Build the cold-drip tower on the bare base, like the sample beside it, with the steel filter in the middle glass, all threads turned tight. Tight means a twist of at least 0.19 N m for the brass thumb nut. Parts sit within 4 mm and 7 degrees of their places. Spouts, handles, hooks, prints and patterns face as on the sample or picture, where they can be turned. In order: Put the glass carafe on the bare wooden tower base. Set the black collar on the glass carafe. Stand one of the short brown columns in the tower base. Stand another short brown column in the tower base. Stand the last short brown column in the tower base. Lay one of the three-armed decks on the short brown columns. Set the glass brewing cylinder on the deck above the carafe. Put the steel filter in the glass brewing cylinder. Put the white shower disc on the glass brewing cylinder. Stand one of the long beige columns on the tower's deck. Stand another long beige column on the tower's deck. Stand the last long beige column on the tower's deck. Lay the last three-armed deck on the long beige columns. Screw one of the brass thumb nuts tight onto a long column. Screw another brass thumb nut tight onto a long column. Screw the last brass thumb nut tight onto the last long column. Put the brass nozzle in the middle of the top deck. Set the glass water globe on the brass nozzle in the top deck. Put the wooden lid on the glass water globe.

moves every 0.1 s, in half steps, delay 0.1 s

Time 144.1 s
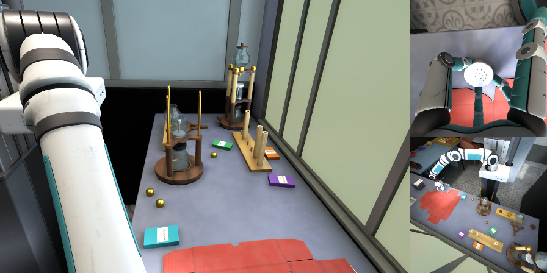C525 R487628274493600499578506562055t500466646i609465633m521529647r478529646l390464631e443510347

R497470524500496500500i494502505m494492496l506502505
R498472540500494500500i494502504l506502505
R497468556500492500500i494502504l506502504
R496460571500490500500m494492497l506502504
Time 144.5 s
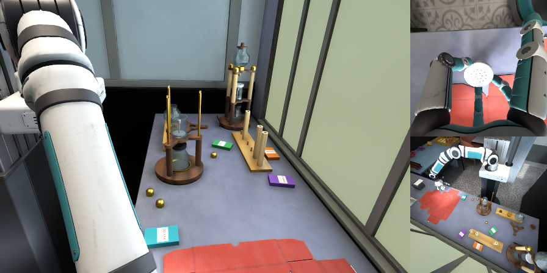C525 R486623279493600499576506564054t500466646i603467638m521529646r478529646l396466636e443502348

R496452585500486500500i494502504l507502504
R495446596500482500500i494502504l507502504
R496442606500480500500i494502503l507502504
R494440610501478501500i497501501l507502504
